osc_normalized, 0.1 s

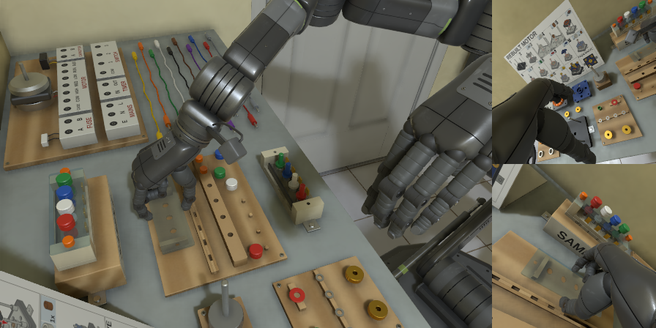R 713 -266 31, 0 0 -100, 99 -17 0, 30, tips 15 15 124, 15 76 125, 6 44 70, -10 40 62, -21 39 56. L 531 12 240, 0 0 -100, -100 0 0, 96, tips 15 12 123, 21 -106 124, 4 -106 125, -13 -107 122, -28 -104 102. Camera 825 158 517, -39 -63 -67, -86 51 2

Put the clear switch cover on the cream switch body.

[-0.084, 0.017, 0.041, 0.000, 0.000, 0.000, 0.68, 0.000, 0.000, 0.000, 0.000, 0.000, 0.000, 0.000, 0.000, -0.010, 0.000, -0.001, -0.008, 0.000, 0.000, 0.000, 0.000, 0.000, 0.000, 0.000, 0.000, 0.000, -1.00, 0.000, 0.000, 0.000, 0.000, 0.000, 0.000, 0.000, 0.000, 0.000, 0.000, 0.000, 0.000, 0.000, 0.000, 0.000]
